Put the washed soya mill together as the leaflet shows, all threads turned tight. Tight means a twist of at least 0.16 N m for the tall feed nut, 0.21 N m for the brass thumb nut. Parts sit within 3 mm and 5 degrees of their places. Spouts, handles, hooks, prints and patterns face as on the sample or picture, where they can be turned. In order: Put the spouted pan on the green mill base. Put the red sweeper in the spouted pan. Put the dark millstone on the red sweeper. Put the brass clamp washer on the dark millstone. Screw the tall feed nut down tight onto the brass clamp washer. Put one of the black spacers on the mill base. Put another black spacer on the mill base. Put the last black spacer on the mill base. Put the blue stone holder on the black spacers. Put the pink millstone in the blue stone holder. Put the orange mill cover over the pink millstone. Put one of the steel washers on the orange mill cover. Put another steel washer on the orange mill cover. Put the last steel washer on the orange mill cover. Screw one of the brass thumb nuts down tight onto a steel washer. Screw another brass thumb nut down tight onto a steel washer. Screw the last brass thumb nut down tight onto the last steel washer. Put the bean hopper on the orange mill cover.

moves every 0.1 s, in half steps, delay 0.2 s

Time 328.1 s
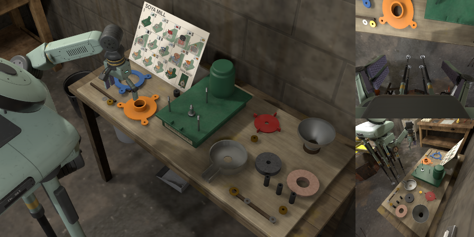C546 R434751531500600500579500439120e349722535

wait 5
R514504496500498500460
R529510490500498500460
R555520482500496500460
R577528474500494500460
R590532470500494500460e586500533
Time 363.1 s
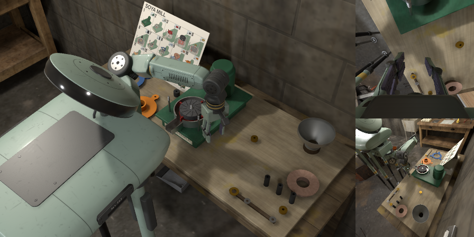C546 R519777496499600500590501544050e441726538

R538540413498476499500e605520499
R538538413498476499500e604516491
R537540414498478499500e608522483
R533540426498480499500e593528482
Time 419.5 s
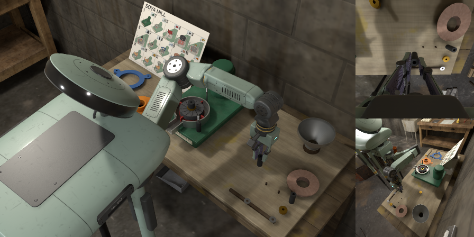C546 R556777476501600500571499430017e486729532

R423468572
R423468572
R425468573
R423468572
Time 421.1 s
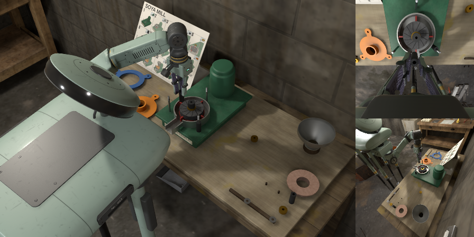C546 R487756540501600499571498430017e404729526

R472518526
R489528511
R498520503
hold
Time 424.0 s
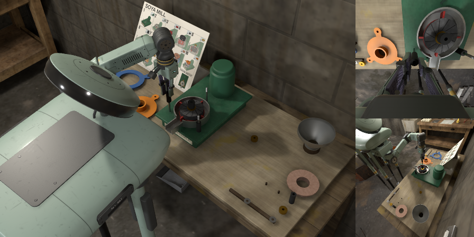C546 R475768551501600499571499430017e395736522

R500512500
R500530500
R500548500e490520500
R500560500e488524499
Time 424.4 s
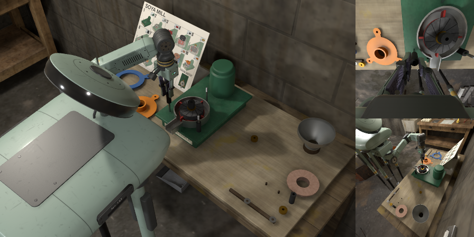C546 R475770551500600500571500429017e394736522

R500554500
R500538500
R500518500
hold
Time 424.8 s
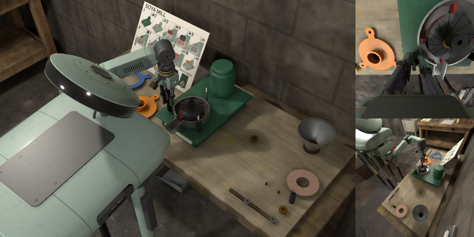C546 R475782551500600500571499429017e392741522

hold
hold
R500498500500500500510
hold
hold
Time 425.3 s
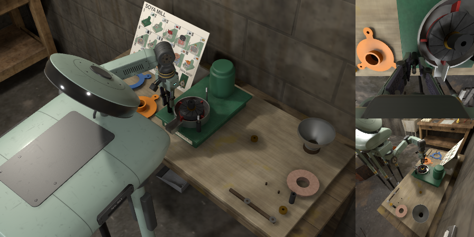C546 R475783551500600500571499429017e392743522

hold
hold
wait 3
R500486500
R500468500
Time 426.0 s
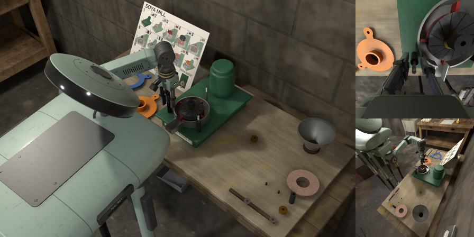C546 R475783551500600500571499429028e392743522

R500444500
R504428498
R518436484
R535454469500500500509
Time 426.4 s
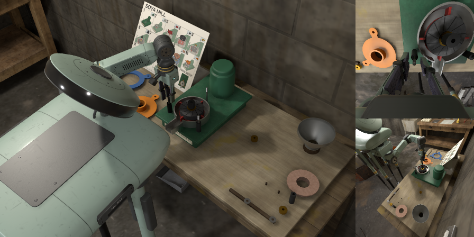C546 R476774551501600500571499429028e393739522

R554478451e533466510
R568496436e542466515
R577504428e549468521
R578504427e557470522
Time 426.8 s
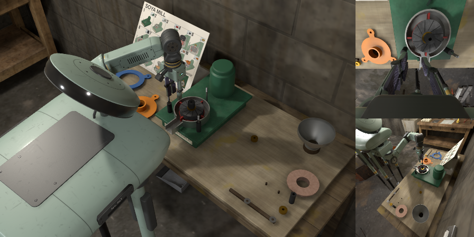C546 R485766543500600500571500429036e399732523

R576504430e561470520
R577506428e568474523
R578508427e581496536
R576510430e587508538
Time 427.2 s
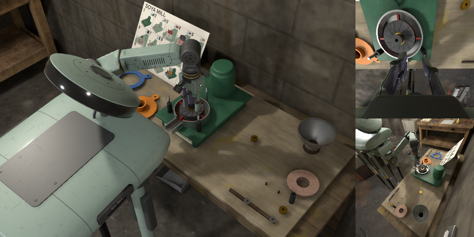C546 R502767527500600500571500429037e411724528

R576512430e596514537
R575514431e597504526
R575516431498498499500e601508521
R577518428e609514517
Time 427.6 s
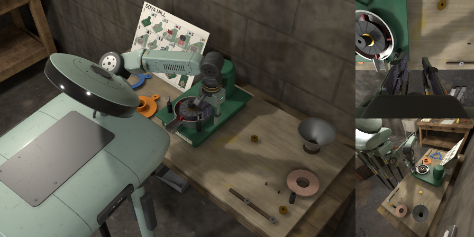C546 R518769511500600500571500429037e431724536

R576520430e606508505
R575520431e612518500
R576518430e612520494
R576520430e603502479
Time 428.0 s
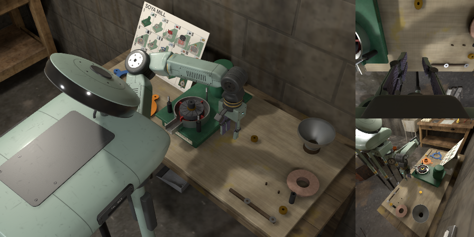C546 R535773495500600500571500430037e454725538

R575520431e596498472
R573518430e604522472
R576520430e606528466
R575522431
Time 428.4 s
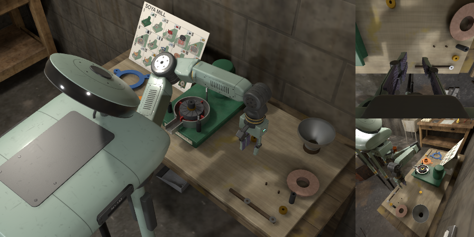C546 R552777480500600500571500430037e478727535

R577520428
R576518430501500498500
R577518431
R575520434
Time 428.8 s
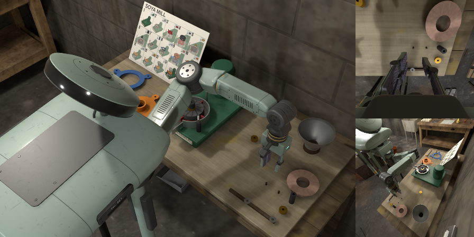C546 R568782464500600500571500430037e499731526

R563522443
R548524459
R527526478
R512528491
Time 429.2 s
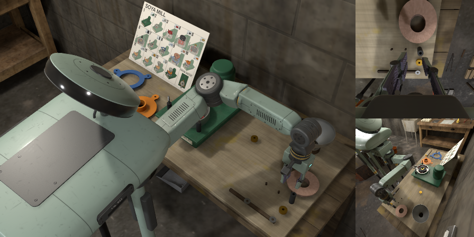C546 R583786450499600500571501430037e516733512

R503518500
hold
hold
hold
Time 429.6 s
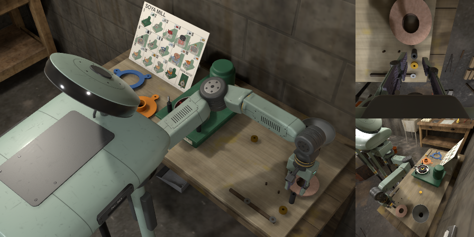C546 R586791448500600500571500430037e519736509

hold
R499508502
R499518502
R497534500
R498542499
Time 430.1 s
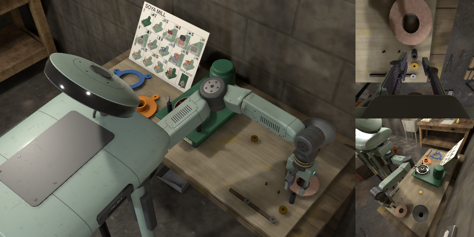C546 R586792448500600500571500430037e519736509

R500536500
R500524500500500500464
R500512500
hold
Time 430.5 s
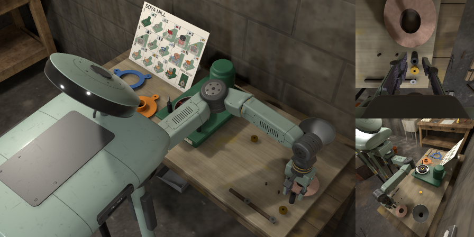C546 R585800448500600500571500430037e519740510

R500502500
hold
hold
hold
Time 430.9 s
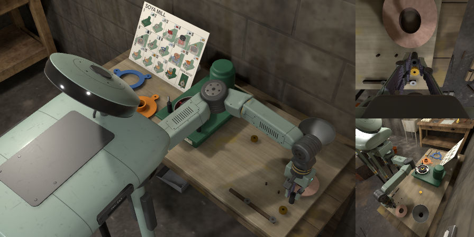C546 R585801448500600500571500430018e520741510

hold
R500486500
R499468502
R496442505500498500500
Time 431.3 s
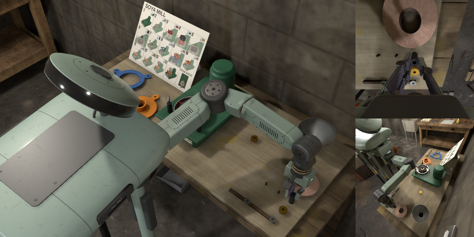C546 R585801448500600500571500430017e520741510

R492426514500494500500
R479434537500486500500
R463452560499478502500
R452466577499470502500
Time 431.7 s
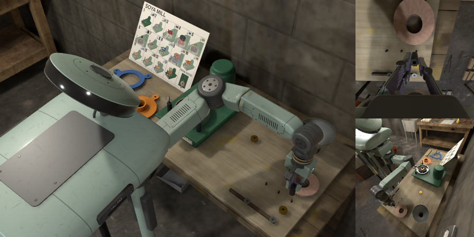C546 R584788450501600500574500433017e518735510

R446474587502466501500
R445478589502464501500
R444476591499464502500
R445476589499464502500
